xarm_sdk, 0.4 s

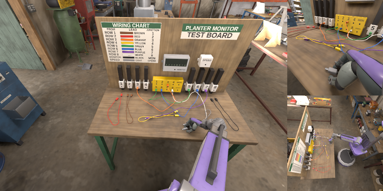R 506 -258 874, -2 53 -85, 100 0 -2, 10, tips 15 26 122, 16 66 123, 6 36 87, -9 32 79, -18 32 70. Base. Camera 37 154 1692, 73 -14 -67, -19 -98 0
arm.set_servo_cartesian([505.6, -257.9, 874.3, -178.5, -32.0, 89.3])
arm.set_gripper_position(89)
arm.move_thumb(15.5, 26.3, 121.7)
arm.move_index(15.6, 66.1, 122.6)
arm.move_middle(6.2, 36.0, 86.6)
arm.move_ring(-9.0, 31.5, 78.9)
arm.move_little(-18.0, 32.3, 70.2)
base.move(0.0, 0.0, 0.0)

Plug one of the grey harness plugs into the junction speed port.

arm.set_servo_cartesian([505.7, -257.8, 873.8, -178.5, -31.9, 89.4])
arm.set_gripper_position(43)
arm.move_thumb(14.5, 31.8, 121.8)
arm.move_index(14.9, 65.4, 122.3)
arm.move_middle(6.7, 35.8, 86.8)
arm.move_ring(-9.1, 31.4, 78.2)
arm.move_little(-17.7, 32.6, 70.9)
base.move(-0.1, 0.1, 0.0)
